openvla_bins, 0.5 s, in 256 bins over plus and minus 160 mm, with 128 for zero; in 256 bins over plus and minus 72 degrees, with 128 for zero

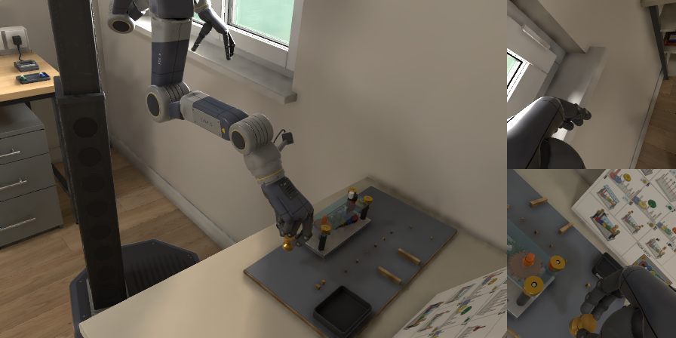R 78 141 901, -8 84 53, 80 38 -47, 16, tips 15 31 124, 23 62 125, 6 63 125, -10 42 56, -22 42 51. L -139 -389 1405, -25 83 50, -97 -18 -19, 96, tips 15 12 123, 21 -106 124, 4 -106 125, -13 -107 122, -28 -104 102. Base. Camera 671, 8 -85 -53

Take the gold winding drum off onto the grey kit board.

126 153 143 128 126 127 3 127 124 129 128 130 129 128 130 128 128 130 127 128 128 128 128 128 128 128 128 128 255 128 128 128 128 128 128 128 128 128 128 128 128 128 128 128 128 128 128
